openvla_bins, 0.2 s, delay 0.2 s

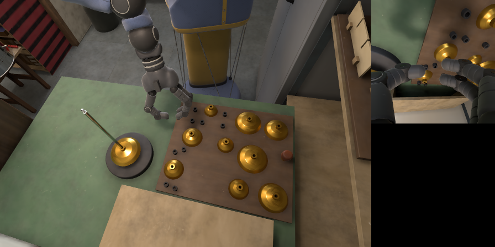R -42 -23 685, 26 78 56, 96 -17 -21, 25, tips 0 -25 159, 15 23 160, -15 23 160. Base. Camera 1624, -10 -47 -88

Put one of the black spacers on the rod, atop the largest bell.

141 132 144 128 128 127 42 128 128 128 128 128 128 128 128 128 128 128 128
